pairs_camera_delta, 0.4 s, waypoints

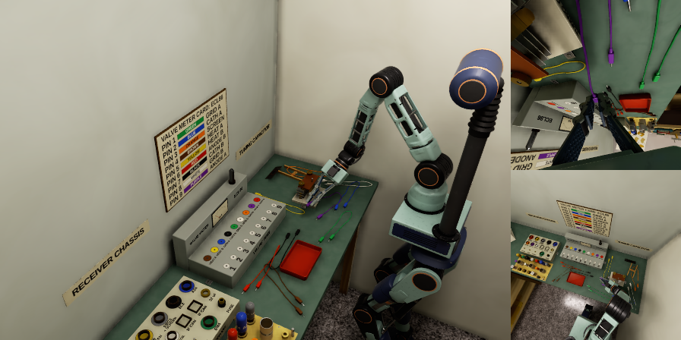R 240 128 1808, -62 78 9, 71 61 -35, 11. Base. Camera 1226, 0 -83 -56

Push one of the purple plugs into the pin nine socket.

position x=-26 y=-54 z=-38 rotation rx=+23.3 ry=-12.6 rz=-1.3 grip=-11
